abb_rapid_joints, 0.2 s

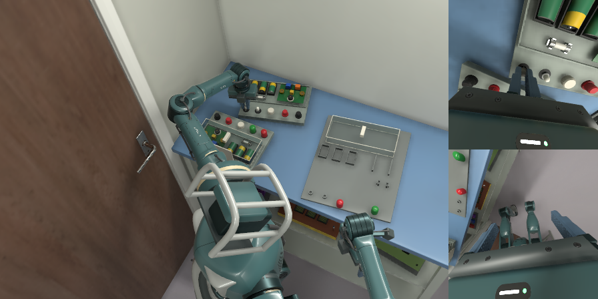R joints 116 38 -87 119 -62 97 -97, 333 -116 1102, 0 1 -100, 0 -100 -1, 110. L joints 62 107 -81 82 -79 73 -145, 237 674 901, 0 1 -100, 87 -49 0, 10. Torso joints 376. Base. Camera 32 -532 2477, 3 55 -84, 95 -28 -15
T_ROB_R: MoveAbsJ [116.4,38.4,-86.8,118.7,-62.3,96.6,-97.3], vmax, fine, tool0;
T_ROB_R: g_MoveTo 110.0;
T_ROB_L: MoveAbsJ [62.4,107.4,-81.3,82.2,-79.4,73.5,-145.3], vmax, fine, tool0;
T_ROB_L: g_MoveTo 10.0;
Set_torso [376.1];
Set_base [0.0,0.0,0.0];

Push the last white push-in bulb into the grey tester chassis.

T_ROB_R: MoveAbsJ [116.5,37.5,-86.9,118.0,-62.1,96.8,-97.1], vmax, fine, tool0;
T_ROB_L: MoveAbsJ [61.8,105.9,-83.6,80.7,-78.6,71.3,-146.1], vmax, fine, tool0;
T_ROB_L: g_MoveTo 0.0;
Set_torso [374.9];
Set_base [0.1,0.3,0.0];
